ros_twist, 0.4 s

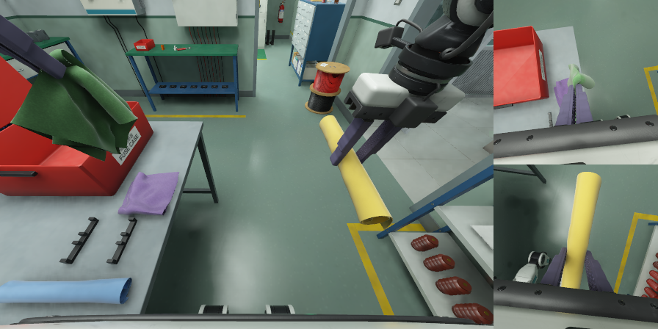R 397 -218 1042, 8 7 -99, -1 -100 -7, 38. L 432 309 1211, 44 -9 -89, -4 -100 8, 3. Base. Head 0 48. Camera 148 0 1300, 67 0 -74, 0 -100 0

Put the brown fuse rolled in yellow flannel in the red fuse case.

right_twist: {linear: {x: 0.000, y: 0.000, z: 0.000}, angular: {x: 0.00, y: 0.00, z: 0.00}}
right_gripper: {position: 0.028}
left_twist: {linear: {x: 0.000, y: 0.000, z: 0.000}, angular: {x: 0.00, y: 0.00, z: 0.00}}
left_gripper: {position: 0.000}
cmd_vel: {linear: {x: 0.272, y: 0.000}, angular: {z: 0.003}}
head: {pan: 0.00, tilt: 0.00}
